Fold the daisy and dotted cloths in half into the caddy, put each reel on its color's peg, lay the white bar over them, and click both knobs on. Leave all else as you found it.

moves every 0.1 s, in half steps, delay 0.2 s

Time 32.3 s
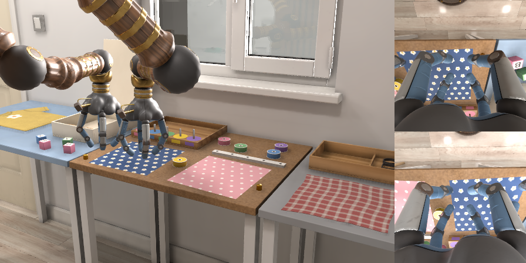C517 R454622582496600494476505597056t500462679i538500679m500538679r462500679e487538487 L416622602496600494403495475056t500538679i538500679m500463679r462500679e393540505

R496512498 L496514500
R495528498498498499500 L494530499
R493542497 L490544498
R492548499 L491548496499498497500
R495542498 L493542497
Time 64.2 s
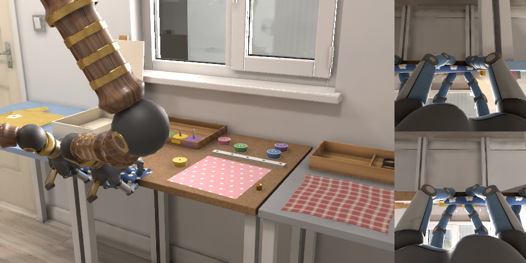C517 R445639567538565566462446575041t500464679i532500682m500525680r475500680e473558440 L407639589538565566416554496041t500536679i533500679m499475680r474500679e282567518

R496492494486500507500t500508498i483501492m500492495r509500494 L495492498488500508500t500490497i487500496m501506494r510500496
R496492494485500509500i486500495 L498492495488500508500t500491498
R497492497488500508500 L498492495488500508500t500495499i493500498r507500498
R497492497491500505500t500504499i493500498m501498498r503500499 L498494495489500506500t500497499i496500498m500502499r504500498
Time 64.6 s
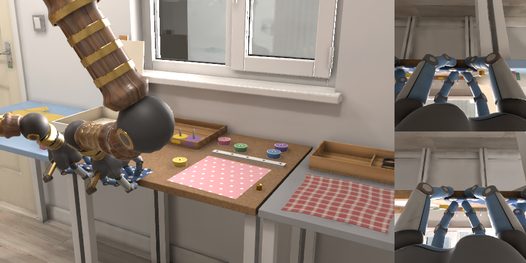C517 R445638565535573559464452580028t500469677i521500677m499517677r482500676e475556441 L407638588535572560413549491026t500527677i523500676m500482675r481500676e283567519

R498494495494500504500t500503499i495500499m500498499r503500499 L497494497t500497499i496500498m500503499r504500498
R498494495t500500502i503500504m500502504r497500504 L497494497497500501500t500497499i495500498m500505498r505500498
Rt500505502i503500504r497500504 L497496497t500501503i503500505m500496505r497500505
Rt500508502i501500503m500501503r498500503 Lt500496503i499500505m500500505r501500505
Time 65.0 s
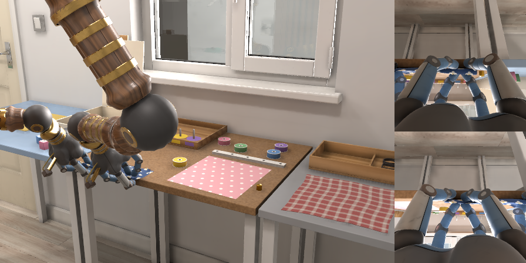C517 R445637565532577556466455582023t500473677i515500676m500515676r485500675e476556441 L406637587533576556412546489020t500523676i518500674m500485674r486500674e284568519

Rt500511501i497500501m500496501r503500501 Lt500493503i496500504m500502504r497500504
Rt500510500i495500500r504500500 Lt500489501i496500501m500503501r503500501
Rt500504497i491500496m500491496r509500496 Lt500495500i495500500m500504500
Rt500509494i482500491m500482491r518500491 Lt500497498i496500498m500504498r504500498
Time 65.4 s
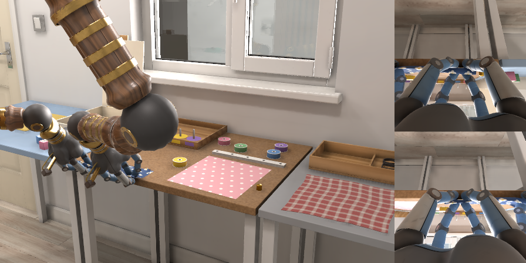C517 R444637565532576556466455582010t500485679i515500679m500514679r485500679e476556441 L406637587533576556412546489011t500516679i516500679m500485679r484500679e284568519

Rt500512492i477500487m500477486r523500487 Lt500493495i486500493m500514493r513500493
Rm501478487 Lt500488493i481500489m500519489r519500489
Ri479502487 Lt500487493i480499488m501520488r520500488
Rr521500487 Li481498488m502520488r520501488
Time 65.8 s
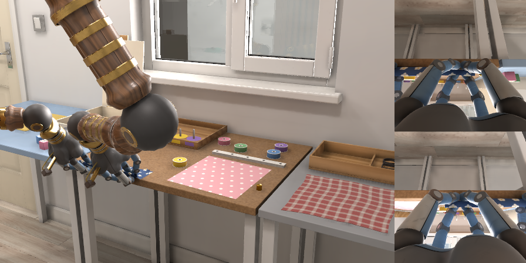C517 R444637565532576556466455582005t500486677i510498678m498510678r489500678e476556441 L406637587533576556412546489004t500513677i511502677m498489677r488499678e284568519

Li482498489m502519489
Ri481502488r520500488 Lt500489494i483498490m502517490r518501490
Rm502481488 Lt500490494i485498490m502516490r517501490
Lt500491495i486498491m502514491r515501491
Rt500510494 L498498499t500492496i488498493m502513493r513501493
Lt500493496i489498494m502511494r512501493
Ri482503488 Lt500494496i490498494r511501494
Ri482503489r519500489 Lt500495497i491498495m501510495r510501495
Li492498495m501509495r509501495
Li492498496
Lt500495498m501508496
Rm502482489 Li492498496r509501496
R501494503 L501494503t500496498i492498496r508501496
R506480511 L506480511i494498496m501507496r507501496
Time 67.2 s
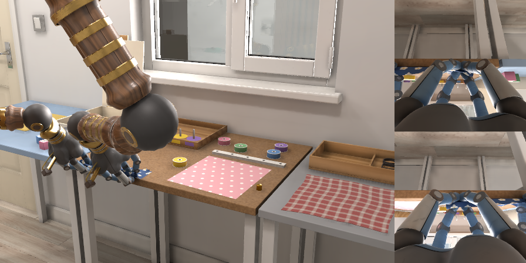C517 R444637565532576556466455582005t500486677i510497678m498510678r489500678e476556441 L406637587533576556412546489005t500513678i512502678m499488678r488499678e284568519

R513464521 L510464522t500497498i495498497m501506497r506501497
R519448532i483503489r518500489 L517450531t500498499i496498498m501505498r504501498
R520440539 L522438540m501504498
R521436542 L521436542
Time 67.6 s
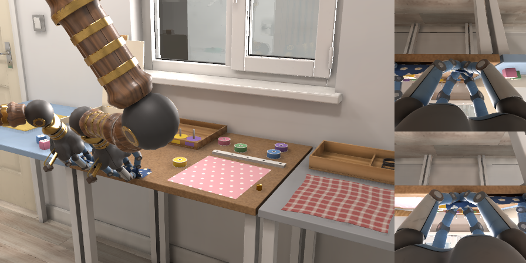C517 R447631568532577556466455582005t500486677i510497678m498510678r489500678e478555443 L408632591533576556412546489005t500513678i512502678m499488679r488499678e287568519

R523438543 L523436543i496498498
R527438547 L525438546t500499500i497498499r503501499
R529440552503500499500 L527440553503500499500m501503499
R534446561505500498500 L531446564505500498500r502501499
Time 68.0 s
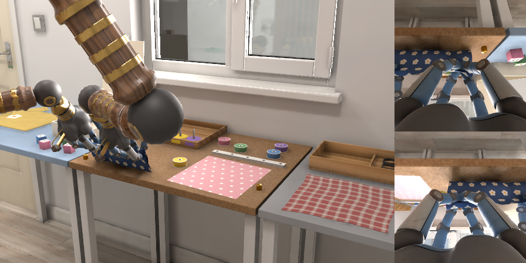C517 R453616579532577555466455582005t500486677i510497678m498510678r489500678e479554449 L414616601533576555412546489006t500513679i513502679m499488679r487499679e298571517

R538454572506500496500 L536454571506498496500i497499499
R541462580509500495500 L541460580509498495500
R544468583511500494500 L543466585511500496500
R545468586511500494500 L544468587511500496500
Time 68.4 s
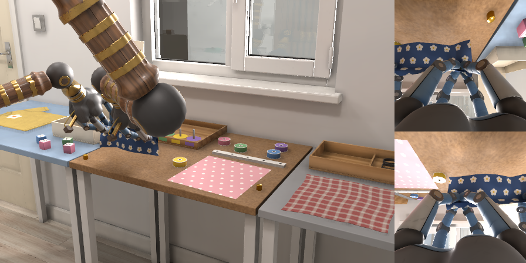C517 R461606595534574558465453581005t500486677i510497678m498510678r489500678e480553459 L423606617534574558413548490007t500513679i513501679m500487680r487499679e317572514

R545468586511500494500 L543470587511498494500e616484495
R543470580511500494500 L539470581510498493500r502501499
R537476569509500495500e514474552 L534474566509500495500m500503498
R525482548506500496500 L522480549
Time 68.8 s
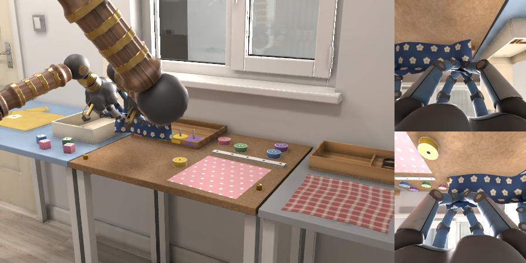C517 R472600614537569563463449578004t500486677i510497678m498510678r489500678e481549471 L433600636537569562415552493007t500513679i513501680m500487680r487499679e341569513

R514486528 L511488529505498498500i497499499
L503492512
R500496500503500499500
hold
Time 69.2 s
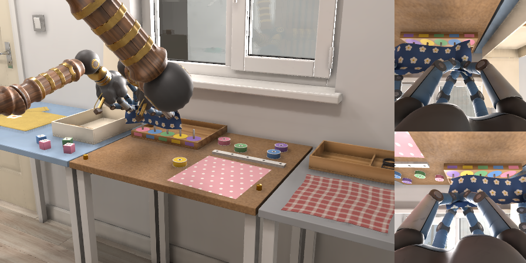C517 R476597621537567564463448576005t500486677i510497678m498510678r489500678e483546477 L437597644537566565415553494007t500513679i513501680m500487680r487499679e349566514

hold
L498500499
hold
hold
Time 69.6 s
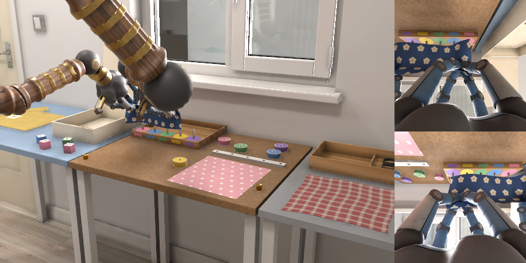C517 R476597621538566565462447576005t500486677i510497678m498510678r489500678e483546477 L437597644537566565416553495007t500513679i513501680m500487680r487499679e349566514

hold
hold
hold
hold
B502500500
